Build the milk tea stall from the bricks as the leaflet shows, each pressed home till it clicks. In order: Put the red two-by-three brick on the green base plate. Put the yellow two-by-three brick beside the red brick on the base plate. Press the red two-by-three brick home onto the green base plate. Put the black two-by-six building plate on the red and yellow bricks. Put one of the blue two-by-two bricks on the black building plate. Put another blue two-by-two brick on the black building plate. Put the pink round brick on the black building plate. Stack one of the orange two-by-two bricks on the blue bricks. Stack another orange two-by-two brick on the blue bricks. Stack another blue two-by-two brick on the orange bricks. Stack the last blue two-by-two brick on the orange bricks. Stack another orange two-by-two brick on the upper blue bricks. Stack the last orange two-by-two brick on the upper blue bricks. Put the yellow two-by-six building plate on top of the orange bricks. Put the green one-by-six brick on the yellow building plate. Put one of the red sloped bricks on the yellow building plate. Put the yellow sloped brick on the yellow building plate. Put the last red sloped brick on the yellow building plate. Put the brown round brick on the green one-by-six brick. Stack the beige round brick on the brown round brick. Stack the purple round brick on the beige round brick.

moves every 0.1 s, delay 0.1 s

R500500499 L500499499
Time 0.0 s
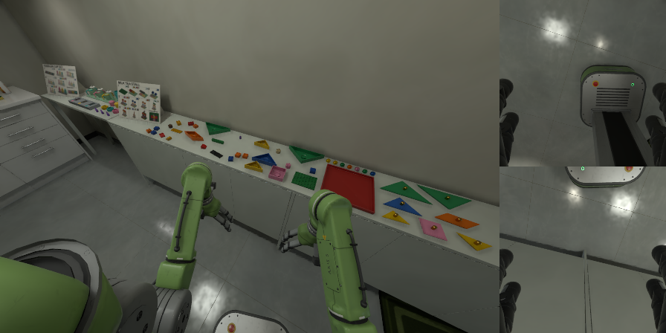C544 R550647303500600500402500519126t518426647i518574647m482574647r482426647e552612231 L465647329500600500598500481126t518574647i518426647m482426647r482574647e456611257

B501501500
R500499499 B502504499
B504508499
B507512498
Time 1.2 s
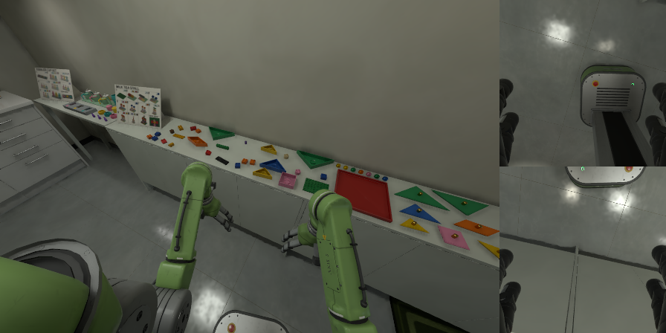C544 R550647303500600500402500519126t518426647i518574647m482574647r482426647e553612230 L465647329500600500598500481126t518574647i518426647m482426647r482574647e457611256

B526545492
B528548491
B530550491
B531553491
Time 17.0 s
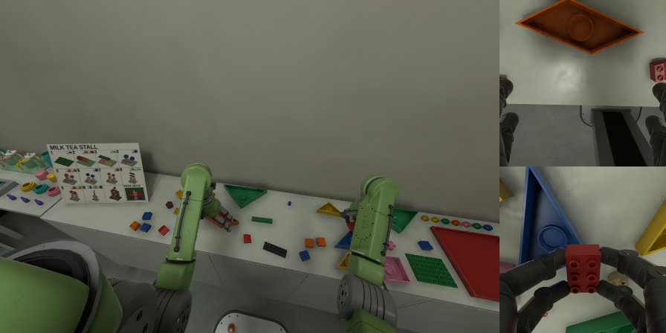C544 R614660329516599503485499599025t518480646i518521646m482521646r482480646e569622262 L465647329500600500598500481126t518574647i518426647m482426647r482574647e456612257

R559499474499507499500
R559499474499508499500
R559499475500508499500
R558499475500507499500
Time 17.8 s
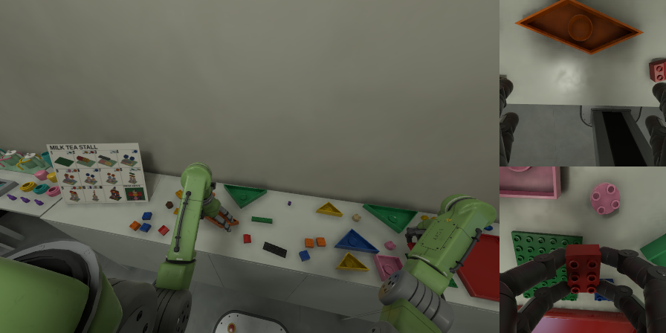C544 R664661307516599498507500600025t518480646i518521646m482521646r482480646e594615262 L465647329500600500598500481126t518574647i518426647m482426647r482574647e456612257

R533507485500505499500
R522509491500503499500
R512510495500502499500
R504508498
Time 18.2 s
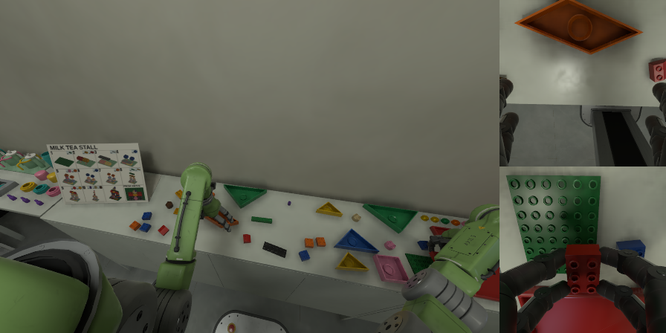C544 R679664301516599497514500599025t518480646i518521646m482521646r482480646e604611262 L465647329500600500598500481126t518574647i518426647m482426647r482574647e455612257

R500505499
hold
R499498500501500499500
hold
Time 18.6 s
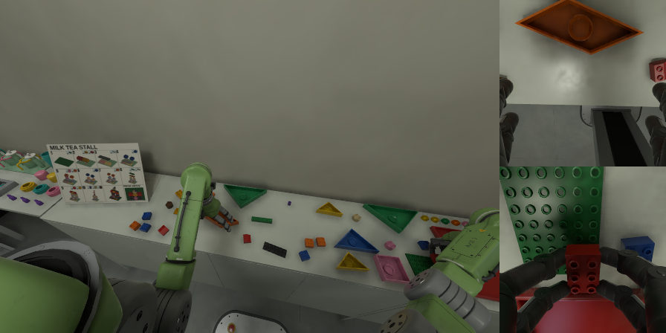C544 R681667300516599497515500599025t518480646i518521646m482521646r482480646e605611262 L465647329500600500598500481126t518574647i518426647m482426647r482574647e456612257

R499499499
R498500499
R496504501
R495508502499501499500
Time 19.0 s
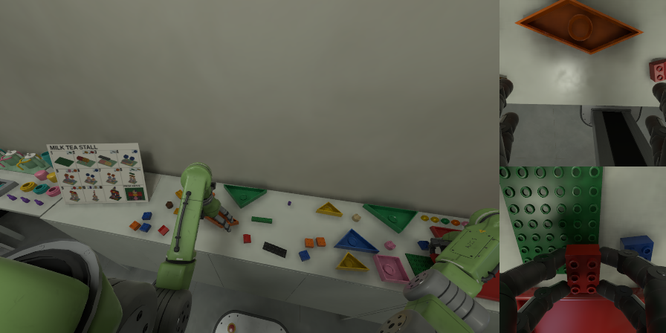C544 R681667300517599498515500599025t518480646i518521646m482521646r482480646e605612262 L465647329500600500598500481126t518574647i518426647m482426647r482574647e456612257

R496509501
R497508500500500500500
R498505500
R499503499
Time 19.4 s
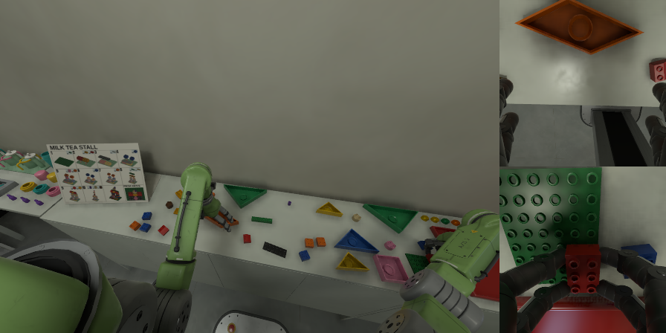C544 R680671301517598497516500599025t518480646i518521646m482521646r482480646e604613262 L465647329500600500598500481126t518574647i518426647m482426647r482574647e456612257

R499500498
hold
hold
R500500500
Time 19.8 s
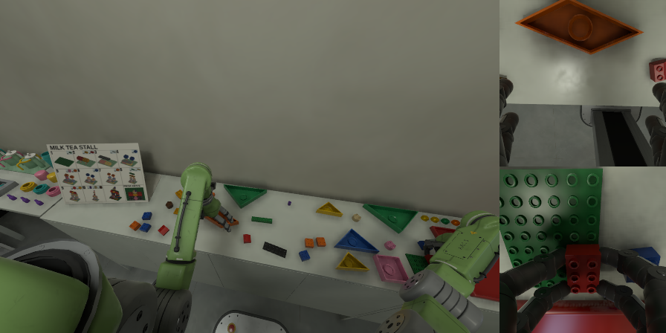C544 R680672301517598497516500599025t518480646i518521646m482521646r482480646e604614262 L465647329500600500598500481126t518574647i518426647m482426647r482574647e456612257

R500500501
R499500501
R497500501
R497500499
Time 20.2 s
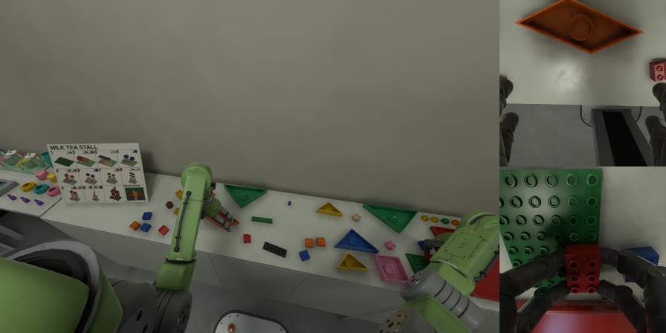C544 R680672301517598497516500599025t518480646i518521646m482520646r482480646e604613262 L465647329500600500598500481126t518574647i518426647m482426647r482574647e456612257

hold
R499502498
R499504499
R499506499
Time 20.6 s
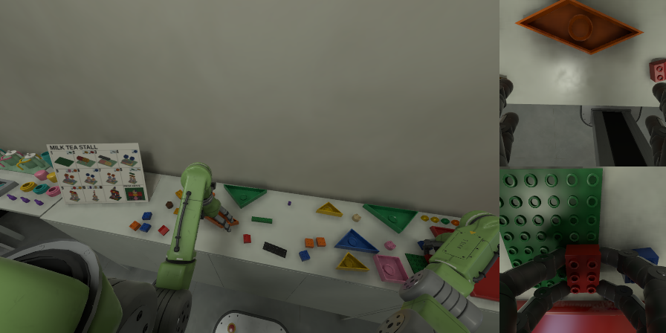C544 R680672301517598497516500599025t518480646i518521646m482520646r482480646e604614262 L465647329500600500598500481126t518574647i518426647m482426647r482574647e456612257

R499508499
R499510499
R499513499
R499514499
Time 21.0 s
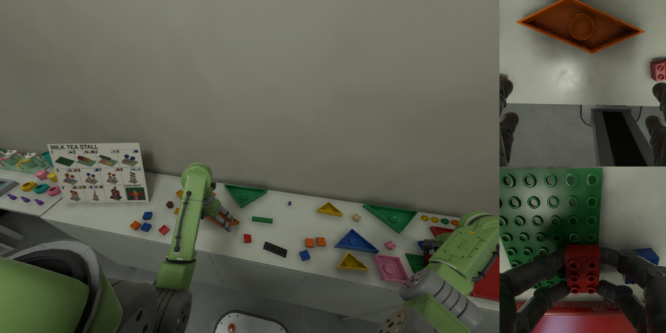C544 R681672302518598497516500599025t518480646i518521646m482520646r482480646e605614263 L465647329500600500598500481126t518574647i518426647m482426647r482574647e457612258

R499514498i500463481
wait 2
R499510498
R499506498
R499502498
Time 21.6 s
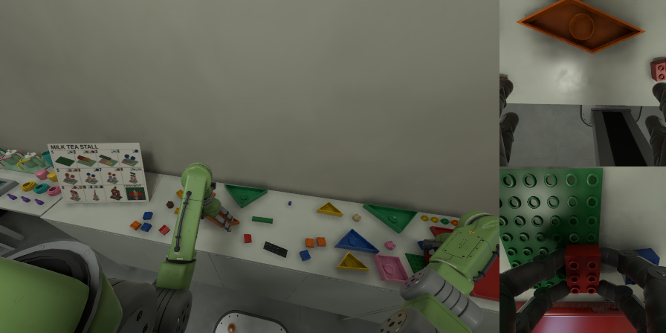C544 R681672302518598497516500599025t518480645i518521646m482520646r482480646e605614263 L465647329500600500598500481126t518574647i518426647m482426647r482574647e457612258

R499498499
R499494499
R499491499
R499491498
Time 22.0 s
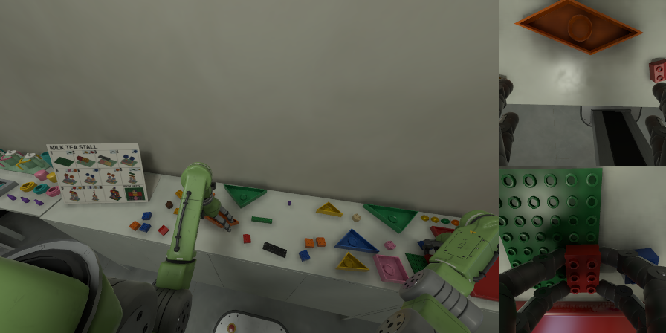C544 R680672301517599497516500599025t518480645i518521646m482520646r482480646e603614262 L465647329500600500598500481126t518574647i518426647m482426647r482574647e455612257

hold
hold
hold
hold
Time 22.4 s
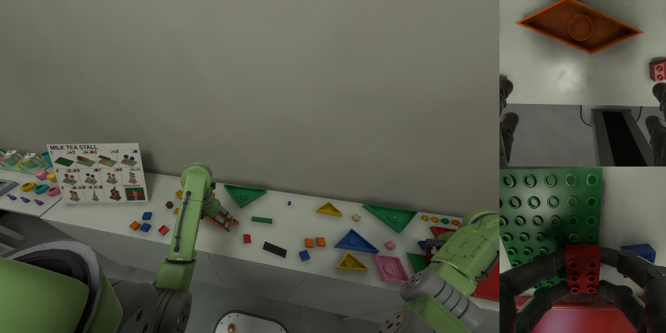C544 R680670301517598497516500599025t518480645i518521646m482520646r482480646e604613262 L465647329500600500598500481126t518574647i518426647m482426647r482574647e456612257

hold
R497499500
R496498500
hold
hold
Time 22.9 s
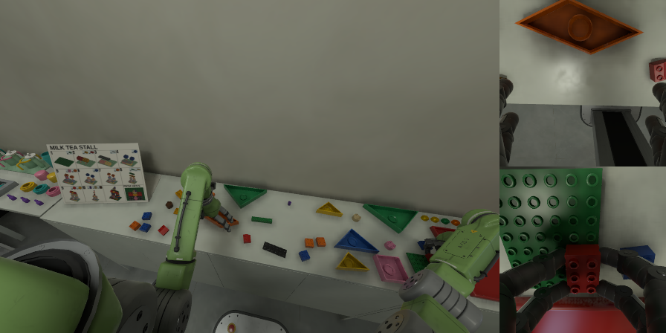C544 R679670301517598497516500599025t518480645i518521646m482520646r482480646e603614262 L465647329500600500598500481126t518574647i518426647m482426647r482574647e455612257

R499499499
hold
R499500499
R499503499
R499505499
R499505499
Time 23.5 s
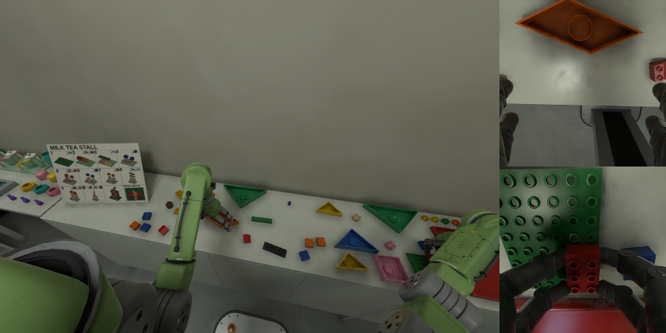C544 R679670301517599497516500599025t518480645i518521646m482520646r482480646e603614262 L465647329500600500598500481126t518574647i518426647m482426647r482574647e455612257

R499504499
R498506499
R498508499
R498511499
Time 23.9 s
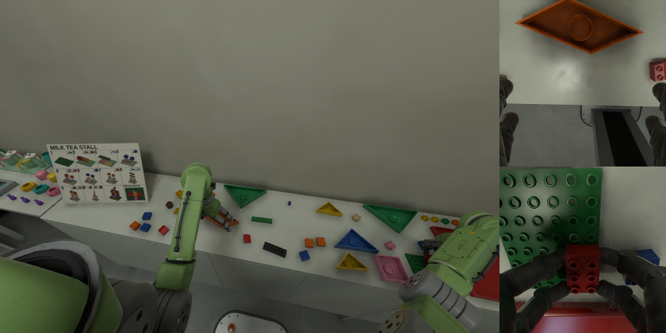C544 R680672301518598497516500599025t518480645i518521646m482520646r482480646e603614262 L465647329500600500598500481126t518574647i518426647m482426647r482574647e456612257

R498514499
R498517499
R498519499500500500500
R498519499499500497500
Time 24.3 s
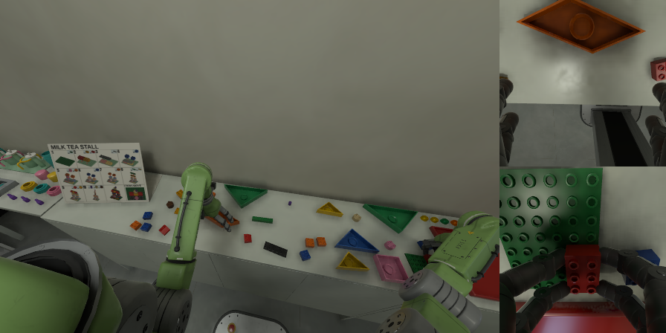C544 R681672302518598497516500599025t518480645i518521646m482520646r482480646e605614263 L465647329500600500598500481126t518574647i518426647m482426647r482574647e457612258

hold
R499519499501500506500
R500519499502500509500
R499518499501500503500
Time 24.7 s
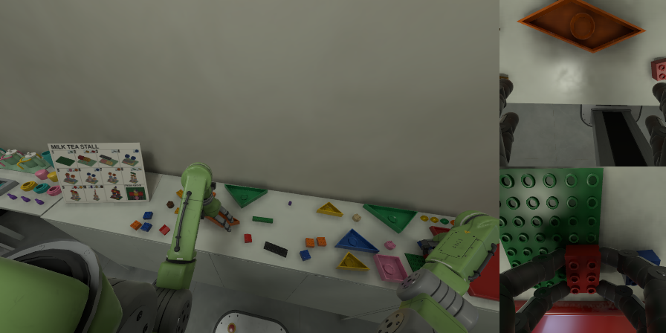C544 R681672302518598497516500599025t518480645i518521646m482520646r482480646e606614264 L466647329500600500598500481126t518574647i518426647m482426647r482574647e458612258

R497518499500500498500
R497518499500500498500
hold
R498518499
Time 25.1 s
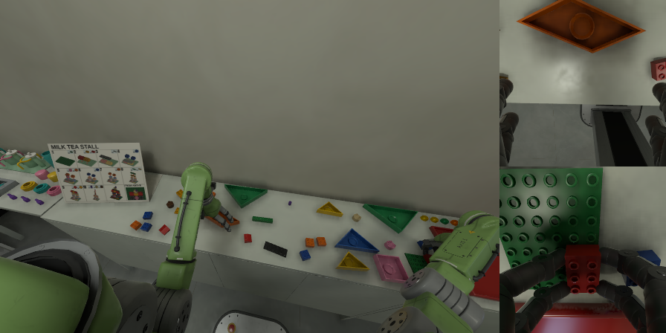C544 R681673302517598497516500599025t518480645i518521646m482520646r482480646e606613264 L465647329500600500598500481126t518574647i518426647m482426647r482574647e457612258

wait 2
R498520499
R498522499
R498523499
R498525499500500498500
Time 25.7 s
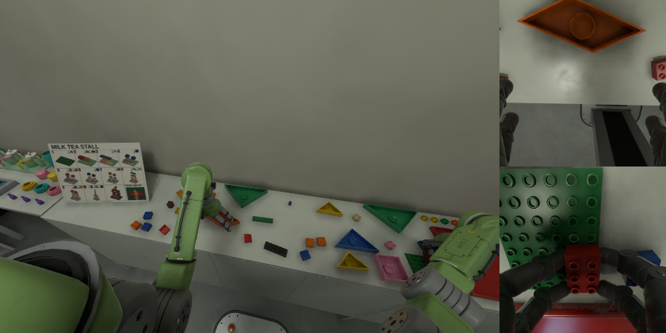C544 R682673302517598497516500599025t518480644i518521646m482520646r482480646e607613264 L466647329500600500598500481126t518574647i518426647m482426647r482574647e458612258

R497525499500500495500
hold
R499525499501500506500
R500525499502500510500
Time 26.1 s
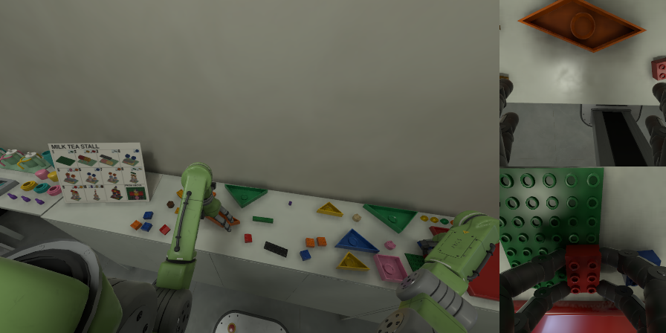C544 R682673302520598496516501599025t518480644i518521646m482521646r482480646e605615264 L466647329500600500598500481126t518574647i518426647m482426647r482574647e458612259

R499524499502501503500
R497524498501500497500
R497524499500500497500
hold
